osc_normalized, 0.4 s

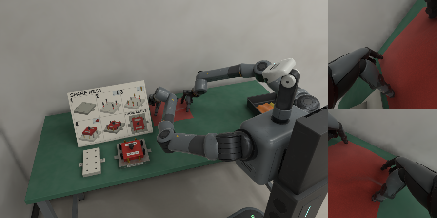R 704 32 836, 6 25 -97, 96 -29 -2, 56, tips 17 -3 124, 28 95 125, 6 44 75, -13 40 67. L 783 219 842, 19 22 -96, -95 28 -13, 71, tips 17 13 122, 29 -105 124, 6 -44 75, -13 -40 67. Base. Camera -461 745 1778, 74 -35 -58, -47 -88 -6

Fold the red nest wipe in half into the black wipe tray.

[0.002, 0.000, -0.011, 0.000, 0.000, 0.000, -0.16, 0.000, 0.000, 0.000, 0.000, 0.000, 0.000, 0.000, 0.000, 0.000, 0.000, 0.000, 0.000, 0.003, 0.000, -0.011, 0.000, 0.000, 0.000, -0.47, 0.000, 0.000, 0.000, 0.000, 0.000, 0.000, 0.000, 0.000, 0.000, 0.000, 0.000, 0.000, 0.000, 0.000, 0.000]
